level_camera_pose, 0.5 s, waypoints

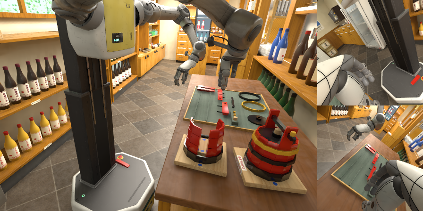R 254 221 670, -1 100 -2, 27 2 96, 21, tips 15 32 134, 25 69 135, 6 69 135, -11 43 71. L 147 356 1096, -10 99 2, 69 6 72, 42, tips 14 -22 134, 25 -80 136, 7 -79 135, -11 -43 71. Base. Camera 1267, 2 43 90, 100 -4 0
R563555418499600498527502596021t500500500i500500500m500500500r500500500 L537589524490599502569506572042t500500500i500500500m500500500r500500500 B500500500

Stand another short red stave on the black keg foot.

Ri500501501 L502622537466593515568513572042t500500499i500500499
